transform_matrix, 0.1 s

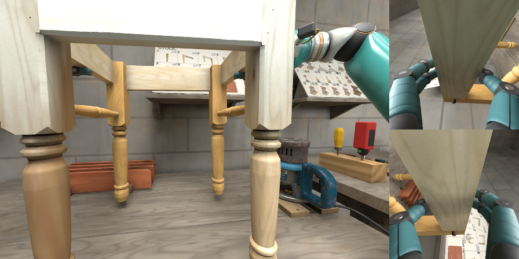R 548 -188 1157, 38 93 -2, 1 2 100, 63, tips 0 -46 145, 12 33 146, -12 34 146. L 563 182 1154, 36 -93 0, -2 -1 -100, 64, tips 0 47 145, 12 -34 146, -12 -34 146. Base. Head -9 4. Camera 191 -14 999, 98 -16 -8, -16 -99 0
right matrix: -0.926 0.013 0.378 0.548 0.378 0.018 0.925 -0.188 0.005 1.000 -0.021 1.157; gripper: 0.063; thumb: 0.000 -0.046 0.145; index: 0.012 0.033 0.146; middle: -0.012 0.034 0.146
left matrix: -0.933 -0.019 0.359 0.563 -0.359 -0.012 -0.933 0.182 0.022 -1.000 0.005 1.154; gripper: 0.064; thumb: 0.000 0.047 0.145; index: 0.012 -0.034 0.146; middle: -0.012 -0.034 0.146
base: 0.000 0.000 0.000
head: -0.159 0.075

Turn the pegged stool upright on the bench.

right matrix: -0.927 0.004 0.375 0.545 0.375 0.009 0.927 -0.189 0.000 1.000 -0.010 1.161; gripper: 0.048; thumb: 0.000 -0.009 0.136; index: 0.012 0.012 0.139; middle: -0.012 0.014 0.142
left matrix: -0.933 -0.007 0.359 0.560 -0.358 -0.017 -0.933 0.183 0.013 -1.000 0.013 1.157; gripper: 0.049; thumb: 0.000 0.009 0.136; index: 0.012 -0.012 0.141; middle: -0.012 -0.013 0.141
base: 0.000 -0.004 0.000
